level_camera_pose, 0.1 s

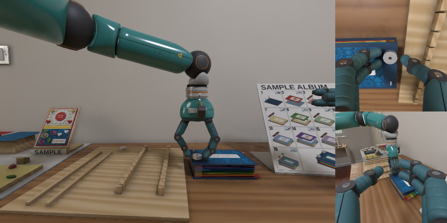R 322 -3 334, -92 0 39, 39 0 92, 26, tips 0 -22 145, 12 21 147, -12 21 146. L 79 145 441, 1 100 0, -100 1 9, 32, tips 0 25 145, 12 -24 146, -12 -24 146. Base. Head 36 4. Camera 211, 0 8 100, 100 0 0
R580499334408500539539500592026t500500500i500500500m500500500 L520536360501600500400501509032t500500500i500500500m500500500 B500500500 E500500

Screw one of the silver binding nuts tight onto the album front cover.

L520536360501600500400501509024t500496500i500504500m500504500
